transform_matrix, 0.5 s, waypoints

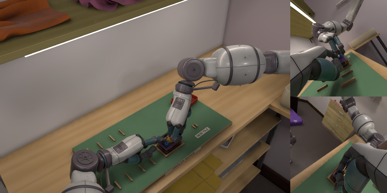R 588 -32 64, 0 0 -100, -31 95 1, 0, tips 23 44 132, 28 71 136, 9 55 78. L 623 91 24, -1 -61 -79, 0 79 -61, 0, tips 44 -96 117, 40 -136 149, 7 -50 80. Base. Camera 135 471 799, 61 -48 -63, -64 -77 -3
right matrix: -0.952 -0.307 -0.004 0.588 -0.307 0.952 0.004 -0.032 0.003 0.005 -1.000 0.064; gripper: 0.000; thumb: 0.023 0.044 0.132; index: 0.028 0.071 0.136; middle: 0.009 0.055 0.078
left matrix: -1.000 0.000 -0.009 0.623 0.005 0.793 -0.610 0.091 0.007 -0.610 -0.793 0.024; gripper: 0.000; thumb: 0.044 -0.096 0.117; index: 0.040 -0.136 0.149; middle: 0.007 -0.050 0.080
base: 0.000 0.000 0.000

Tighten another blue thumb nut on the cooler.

right matrix: -0.982 0.191 -0.006 0.589 0.191 0.982 0.001 -0.036 0.006 -0.001 -1.000 0.063; thumb: 0.028 0.060 0.124; index: 0.030 0.054 0.125
left matrix: -1.000 0.006 -0.004 0.622 0.007 0.821 -0.571 0.091 0.000 -0.571 -0.821 0.013; index: 0.039 -0.113 0.156
